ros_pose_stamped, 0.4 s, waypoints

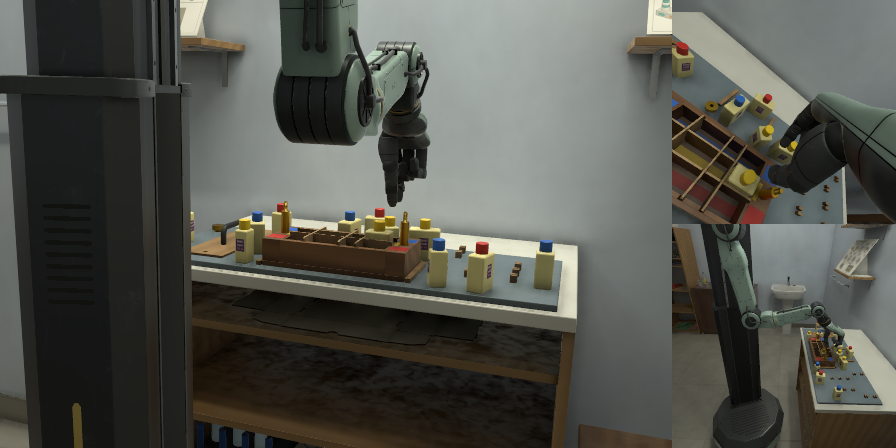R 232 508 150, 1 1 -100, 30 95 1, 18, tips 19 30 149, 20 83 150, 8 52 89, -14 48 79. Base. Camera 113 -706 327, 1 98 -19, 100 0 3
pose: {position: {x: 0.2317, y: 0.5083, z: 0.1499}, orientation: {x: 0.152, y: 0.988, z: 0.005, w: 0.004}}
gripper: {position: 0.0183}
thumb: {thumb_x: 0.0194, thumb_y: 0.0302, thumb_z: 0.1486}
index: {index_x: 0.0203, index_y: 0.0827, index_z: 0.1503}
middle: {middle_x: 0.0078, middle_y: 0.0523, middle_z: 0.0892}
ring: {ring_x: -0.0137, ring_y: 0.0484, ring_z: 0.0794}
base: {forward: 0.0000, left: 0.0000, turn_left: 0.000}

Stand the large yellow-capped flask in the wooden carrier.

pose: {position: {x: 0.2927, y: 0.5621, z: 0.1370}, orientation: {x: 0.110, y: 0.994, z: -0.001, w: 0.001}}
gripper: {position: 0.0177}
thumb: {thumb_x: 0.0194, thumb_y: 0.0303, thumb_z: 0.1486}
index: {index_x: 0.0202, index_y: 0.0824, index_z: 0.1503}
middle: {middle_x: 0.0074, middle_y: 0.0518, middle_z: 0.0892}
ring: {ring_x: -0.0137, ring_y: 0.0482, ring_z: 0.0795}
